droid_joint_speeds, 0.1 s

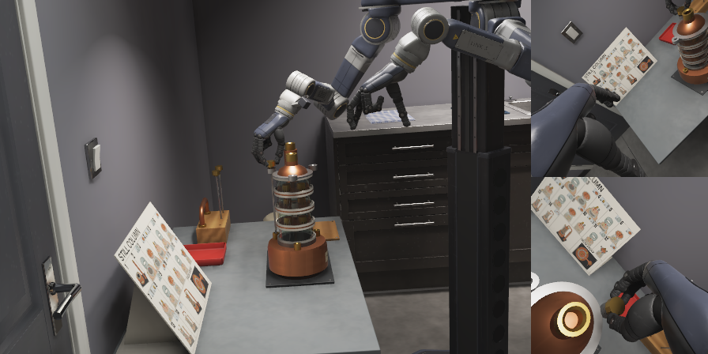R joints 62 39 -82 104 13 -80 47, 502 -243 331, 0 1 -100, 96 -30 0, 19, tips 15 30 124, 24 64 125, 5 64 124, -10 43 56, -22 42 51. L joints 59 71 -67 92 85 -79 -23, 513 229 491, 0 0 -100, -64 77 0, 96, tips 15 12 123, 24 -106 124, 6 -106 125, -10 -41 66, -21 -39 60. Torso joints 809. Base. Camera 1533 1309 753, -53 -81 -24, -83 56 -8

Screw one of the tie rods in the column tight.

[-1.23, -0.01, 0.70, -0.54, -0.71, -1.34, 1.91, 0.95, -0.002, -0.009, 0.000, 0.000, 0.000, 0.000, 0.000, 0.000, 0.000, 0.000, 0.000, 0.000, 0.000, 0.000, 0.000, 0.00, -0.01, -0.01, 0.00, -0.01, 0.01, 0.00, 0.00, 0.000, 0.000, 0.000, 0.000, 0.000, 0.000, 0.000, 0.000, 0.000, 0.000, 0.000, 0.000, 0.000, 0.000, 0.000, 0.006, 0.000, 0.000, 0.00]
